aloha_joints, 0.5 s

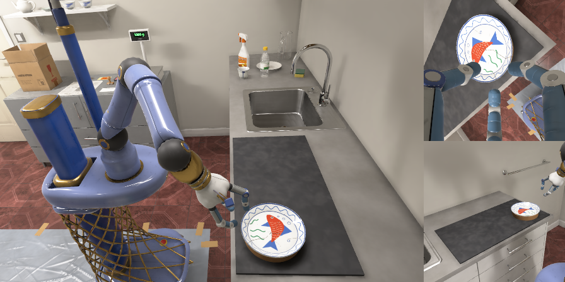R joints 18 31 -42 90 58 60 92, 524 -345 199, 54 5 -84, -83 -13 -54, 41, tips 0 -28 146, 25 14 147, -24 14 146. Torso joints 580. Base. Camera 523 -814 767, -8 82 -57, 100 5 -7
[0.310, 0.546, -0.734, 1.567, 1.007, 1.054, 1.599, 0.29, 0.000, -0.028, 0.146, 0.025, 0.014, 0.147, -0.024, 0.014, 0.146, 0.580, 0.000, 0.000, 0.000]

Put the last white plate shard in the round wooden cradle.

done
